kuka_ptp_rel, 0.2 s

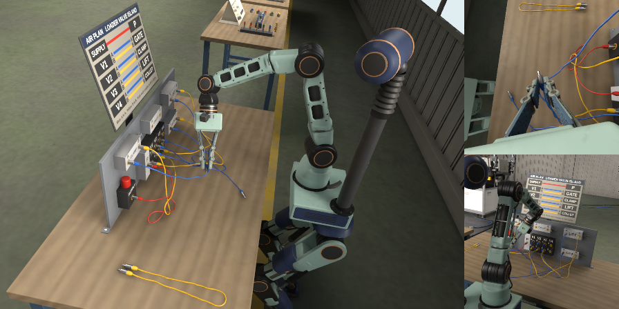R joints -10 14 -11 106 33 71 -121, 437 137 162, -12 47 -87, 96 28 1, 12. Torso joints 298. Base. Camera 274 1144 955, 6 -81 -59, -98 -15 11

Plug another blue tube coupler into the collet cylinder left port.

PTP_REL {A1 -0.27, A2 -4.04, A3 -1.48, A4 1.47, A5 1.15, A6 -3.20, A7 10.93}
GRIP(0.0)
